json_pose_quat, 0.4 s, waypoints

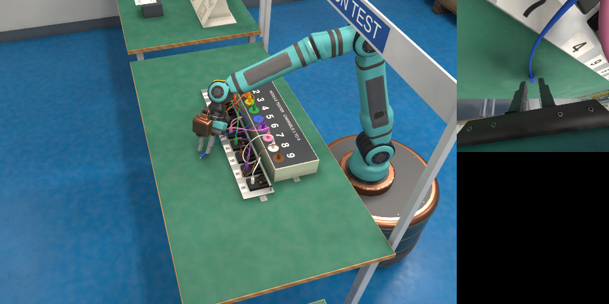R 833 74 829, 38 52 -77, -80 60 0, 24. Base. Camera 925 1175 1962, -11 -68 -72, -99 17 0
{"arm": {"position": [0.833, 0.074, 0.829], "rotation": [0.303, -0.422, 0.841, 0.155], "gripper": 0.024}, "base": [0.000, 0.000, 0.000]}

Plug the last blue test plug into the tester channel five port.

{"arm": {"position": [0.833, 0.073, 0.817], "rotation": [0.314, -0.418, 0.837, 0.161], "gripper": 0.000}}
